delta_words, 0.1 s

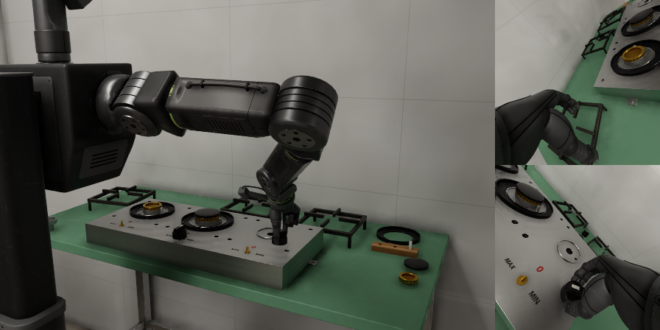R 73 421 1050, -1 100 -2, 27 2 96, 29, tips 13 16 104, 20 58 106, 5 58 105, -9 35 47, -18 35 43. L -500 369 1500, 0 100 0, -89 0 -46, 68, tips 13 1 105, 20 -79 105, 5 -79 105, -8 -34 55, -18 -33 50. Base. Camera 521, 0 22 97, 100 1 0

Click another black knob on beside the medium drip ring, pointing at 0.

R left 40 up 4 away 35 tipaway 1 cw 14 close 14t501521495i499489497m501490496r500500500l500500500 L right 0 tipaway 0 open 1t500500500i500499500m500500500r500500500l500500499 B500500500
